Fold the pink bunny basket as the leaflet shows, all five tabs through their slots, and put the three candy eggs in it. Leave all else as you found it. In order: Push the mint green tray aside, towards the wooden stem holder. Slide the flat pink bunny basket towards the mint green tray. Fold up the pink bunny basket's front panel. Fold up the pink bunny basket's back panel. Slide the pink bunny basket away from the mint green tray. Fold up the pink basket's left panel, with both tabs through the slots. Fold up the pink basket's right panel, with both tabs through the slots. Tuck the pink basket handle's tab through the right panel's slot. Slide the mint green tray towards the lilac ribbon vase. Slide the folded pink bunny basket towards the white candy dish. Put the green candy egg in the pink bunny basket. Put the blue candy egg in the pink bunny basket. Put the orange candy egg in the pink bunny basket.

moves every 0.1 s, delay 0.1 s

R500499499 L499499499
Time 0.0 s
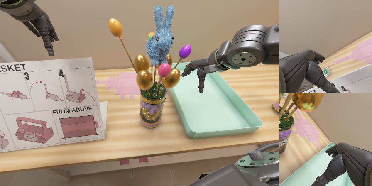C546 R547579338500600500464500593081t513490603i518589604m503590605r489590602l476588586e606510266 L434542337500600500536500407081t513510603i518411604m503410605r489410602l476412586e405501249 E479546

R500498499 L499498499
R500494499e500495501 L500494499e500495501
R499488499e500488501 L500488498e500488500
R499481499e500480501 L500481498e500481500
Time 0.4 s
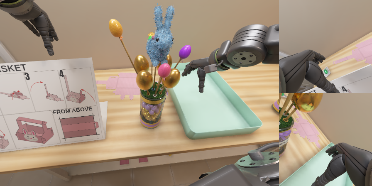C546 R547578338500600500464500593081t513490603i518589604m503590605r489590602l476588586e606510266 L434542337500600500536500407081t513510603i518411604m503410605r489410602l476412586e406501249 E479546

R500474498e500476501 L499475498e500477500
R500468498e500473499 L499469498e500474501
R500466499e500472499 L499467499e501472501
R499468499e500472500 L499468499e501472501
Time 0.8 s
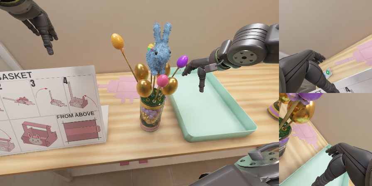C546 R547578338500600500464500593081t513490603i518589604m503590605r489590602l476588586e606511265 L434541337500600500536500407081t513510603i518411604m503410605r489410602l476412586e405502249 E479546

R499471499e500473501 L500471499e501473501
R499472499e500473501 L500472498e500474500
R500474499e500474501 L500474498e500474500
R500473498e500474501 L499473498e500474500
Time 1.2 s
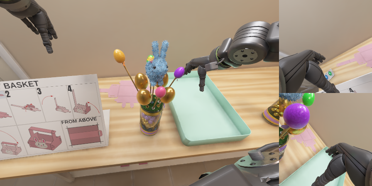C546 R547577338500600500464500593081t513490603i518589604m503590605r489590602l476588586e606510265 L434541337500600500536500407081t513510603i518411604m503410605r489410602l476412586e406500248 E479546

R500474498e500474501 L499474499e500474501
R499472498e500473501 L499473499e500474501
R499472499e500473501 L500473499e500474501
R500473499e500473501 L500474498e500474501
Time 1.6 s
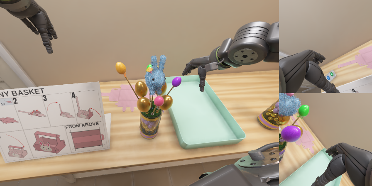C546 R547577338500600500464500593081t513490603i518589604m503590605r489590602l476588586e606511265 L434541337500600500536500407081t513510603i518411604m503410605r489410602l476412586e406502248 E479546

R500473499e500474501 L500474498e500474501
R500474499e500474501 L499474498e500474500
R499473498e500474501 L499472499e500474501
R499473498e500473501 L499472499e500474501
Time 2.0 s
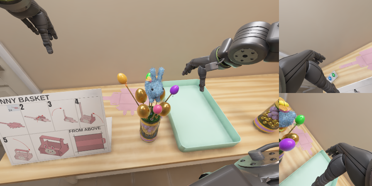C546 R547577338500600500464500593081t513490603i518589604m503590605r489590602l476588586e606511265 L434541337500600500536500407081t513510603i518411604m503410605r489410602l476412586e406501248 E479546

R499472498e500473501 L499473499e500474501
R500473499e500473501 L499473498e500474501
R500474499e500474502 L500475498e500474500
R500478499e500474503 L500478498e499475501
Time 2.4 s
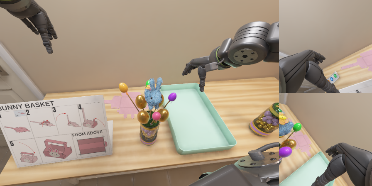C546 R547577338500600500464500593081t513490603i518589604m503590605r489590602l476588586e606511265 L434541337500600500536500407081t513510603i518411604m503410605r489410602l476412586e406502248 E479546

R500483499e500479504 L500484498e499479501
hold
hold
R499498498 L499498499
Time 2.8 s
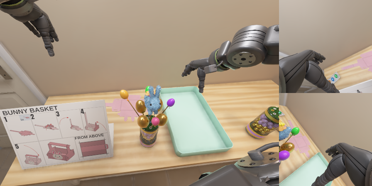C546 R547579338500600500464500593081t513490603i518589604m503590605r489590602l476588586e606511266 L434543337500600500536500407081t513510603i518411604m503410605r489410602l476412586e405501249 E479546

hold
hold
hold
B502500497
B507499486
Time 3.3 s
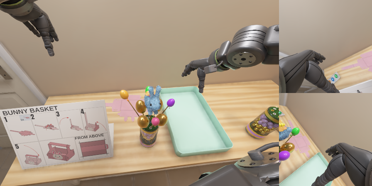C546 R547579338500600500464500593081t513490603i518589604m503590605r489590602l476588586e606510266 L434543337500600500536500407081t513510603i518411604m503410605r489410602l476412586e405501249 E479546

B515497469
B523495453
B529494442
B533493435
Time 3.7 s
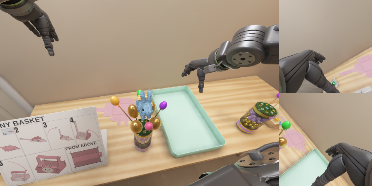C546 R547578339500600500464500593081t513490603i518589604m503590605r489590602l476588586e605511268 L434542338500600500536500407081t513510603i518411604m503410605r489410602l476412586e405501246 E479546

B534493433
B531493436
B527494445
B521495457
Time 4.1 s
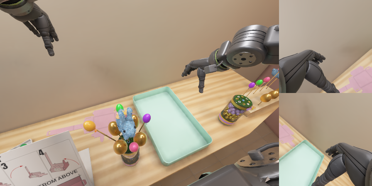C546 R547579338500600499464500593081t513490603i518589604m503590605r489590602l476588586e606510265 L435543337500600499536499407081t513510603i518411604m503410605r489410602l476412586e405501244 E479546

B513497473
B505499489
hold
hold
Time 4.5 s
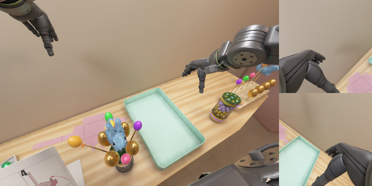C546 R547578338500600500464500593081t513490603i518589604m503590605r489590602l476588586e606510265 L434542337500600500536500407081t513510603i518411604m503410605r489410602l476412586e405501247 E479546

hold
hold
hold
hold
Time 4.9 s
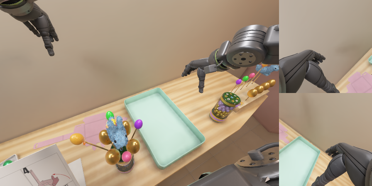C546 R547579338500600500464500593081t513490603i518589604m503590605r489590602l476588586e606510266 L434543337500600500536500407081t513510603i518411604m503410605r489410602l476412586e405501249 E479546

hold
hold
hold
hold
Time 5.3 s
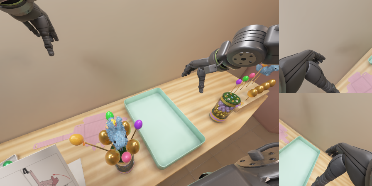C546 R547578338500600500464500593081t513490603i518589604m503590605r489590602l476588586e606510266 L434542337500600500536500407081t513510603i518411604m503410605r489410602l476412586e405501249 E479546

hold
Lm500501500
Li498500500m500516499r500509501l500502501
Li497500500m500537488r500536496l502520506
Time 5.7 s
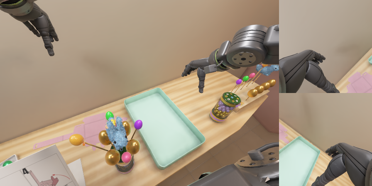C546 R547579338500600500464500593081t513490603i518589604m503590605r489590602l476588586e606510266 L434543337500600500536500407081t513510603i518411604m503412605r489410602l476412586e405501248 E479546

Li496500500m501547468r502553473l505545497
Li497500500m502535463r502543457l506551473
Lm501515474r502519463l503531461
Ll502510471
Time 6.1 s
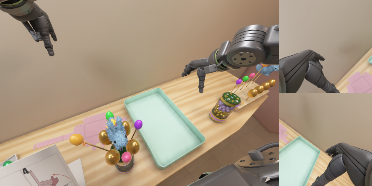C546 R547578338500600500464500593081t513490603i518589604m503590605r489590602l476588586e606510266 L434542337500600500536500407061t513510603i513411604m505462572r491466569l482465573e405501249 E479546

Lm500501495
Lm500500496r500500496l501500495
Rm500499500 Lr500499497l500499497
Ri498500500m500484499r500491501l500498501
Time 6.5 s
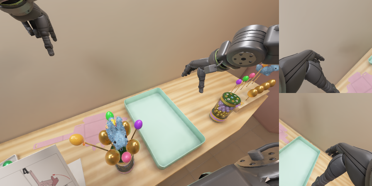C546 R547579338500600500464500593081t513490603i518589604m503590605r489590602l476588586e606510266 L434542337500600500536500407061t513511603i513412604m505464563r491467557l482468552e405501249 E479546

Ri496500500m500463488r500464495l502480506 Lr500500499l500500499
Ri496500500m501453468r502447473l505455497
Ri497500500m502465463r502458456l506449473
Rm501485474l503469461
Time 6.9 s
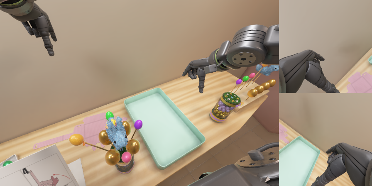C546 R547579338500600500464500593064t513490603i514589604m504544584r490542586l479553589e606510266 L434542337500600500536500407061t513511603i513412604m505463563r492466556l482467550e405501249 E479546

Rl501490471
Rm500499495l500500487
Rm500500496r500500496l501500495
R500500499
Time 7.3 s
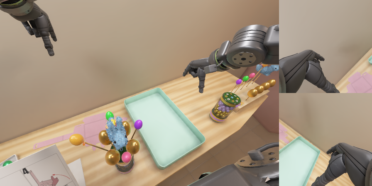C546 R547578338500600500464500593061t513489603i513589604m505536565r491533559l482532552e606510266 L434542337500600500536500407061t513511603i513412604m505463563r492466556l482467550e405501249 E479546

R503503500500500501500r500500498e505508501
R508509503500499503500r500500499e513520502
R512519505500497505500e521535504
R512531507499494507500e526550508
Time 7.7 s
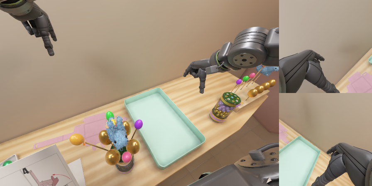C546 R549581339497600499463499593061t513489603i513589604m505537563r491533556l482532550e610516266 L434542337500600500536500407061t513511603i513412604m505463563r492466556l482467550e406501249 E479546

R505544508499490508500e526564515
R492556507498485508500e522574524
R475565505498479506500e513580535
R456569501499473504500e501580546
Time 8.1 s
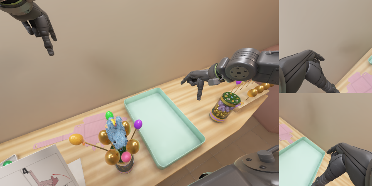C546 R548598342488599496449497586061t513489603i513589604m505537563r491533556l482532550e617538272 L434542337500600500536500407061t513511603i513412604m505463563r492466556l482467550e405501249 E479546

R440568496501467501500
R431562490503464498500e477563557
R430554486505463495500e469549556
R436544484507465494500e465533552
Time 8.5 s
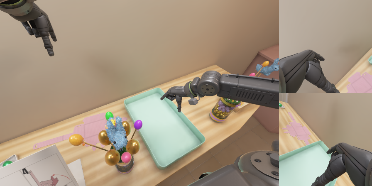C546 R531618341489599493424497565061t513489603i513589604m505537563r491533556l482532550e614557285 L434543337500600500536500407061t513511603i513412604m505463563r492466556l482467550e405501248 E479546

R447534485508469493500e466520545
R461524487507475493500e472512534
R476515491505483495500e479507523
R488507494
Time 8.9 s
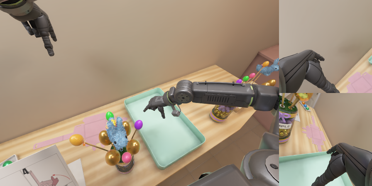C546 R514629337499600499406499535061t513489603i513589604m505537563r491533556l482532550e604566300 L435543337500600500536500407061t513511603i513412604m505463563r492466556l482467550e406501248 E479546

hold
hold
hold
hold
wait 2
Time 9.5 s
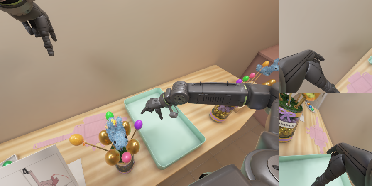C546 R512631336500600500405500530061t513489603i513589604m505537563r491533556l482532550e601566303 L435542337500600500536500407061t513511603i513412604m505463563r492466556l482467550e406501248 E479546

R499499498
hold
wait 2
R491515488 L497522501t500497501i500503501
R482532479 L495545503500499500500t500492501i500508500
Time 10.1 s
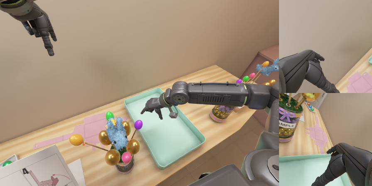C546 R512631336500600500405500530061t513489603i513589604m505537563r491533556l482532550e601566303 L435542337500600500536500407061t513511603i513412604m505463563r492466556l482467550e406501248 E479546

R475544472 L493563505t500490498i500512494e492516513
R475547472 L493569506500499500500t500488492i500512489e493517516
R482543479 L493570506500499500500t500489487i500510487e491524519
R492537488 L494570505t500490489i500509492e488531522
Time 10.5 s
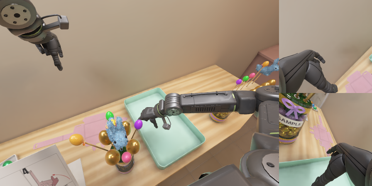C546 R506643329500600500405500530061t513489603i513589604m505537563r491533556l482532550e596574306 L433560339500600499537500407042t513499602i513426599m505463563r492466556l482467550e403505252 E479546

R499531496 L494570505501499500500t500495494i500503497e488535523
R504526500 L494569505501499499500t500497497i500503499e487542524
R509518503 L493570506501498500500t500497499e489543523
R514510506 L493570506i501504499e490548523
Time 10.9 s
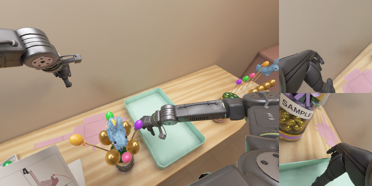C546 R504655326500600500405500530061t513489603i513589604m505537563r491533556l482532550e593580307 L430586342500600500538500408028t513489591i513434591m505463563r492466556l482467550e398519261 E479546

R522504510 L493570506500498500500t500493499i501508498m501500497r500500498l500500498e492549521
R528501513 L494569505t500499500i500499501m501500500r500499500l501500500
R532500516 L494569505i499497501r500500501l500500501e497552518
R534500517 L494569506501499500500m500500501r500500501l500500501e498554515
